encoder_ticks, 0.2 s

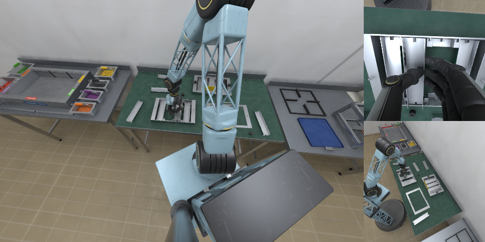R joints 25 32 25 131 -28 26 -36, 526 -27 60, -5 2 -100, 53 85 -1, 0, tips 0 -12 175, 30 8 178, 0 9 177, -30 9 177. Torso joints 552. Base. Camera 1 173 837, 46 -23 -86, -44 -90 0
2338,2411,2330,3534,1732,2339,1638,0,0,-12,175,30,8,178,0,9,177,-30,9,177,552,0,0,2048

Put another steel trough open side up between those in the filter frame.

2309,2413,2300,3544,1709,2309,1665,0,0,-2,170,30,1,175,0,4,176,-30,3,175,552,0,0,2048
